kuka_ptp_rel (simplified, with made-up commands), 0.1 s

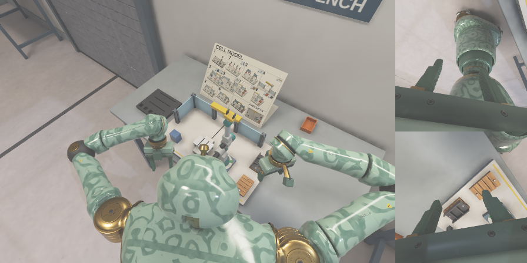R joints 131 57 -101 136 -104 107 14, 368 -212 154, -1 1 -100, -49 87 1, 72. L joints 94 55 -76 124 159 -129 -53, 357 214 98, -39 -5 -92, 14 -99 0, 64. Torso joints 220. Base. Camera 12 -56 909, 55 16 -82, 18 -98 -7

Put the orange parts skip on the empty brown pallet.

R: PTP_REL {A1 -0.09, A2 1.21, A3 -0.70, A4 -1.65, A5 -1.27, A6 -0.06, A7 -1.25}
L: PTP_REL {A1 0.04, A2 -0.09, A3 -0.03, A4 -0.02, A5 0.01, A6 0.00, A7 0.08}
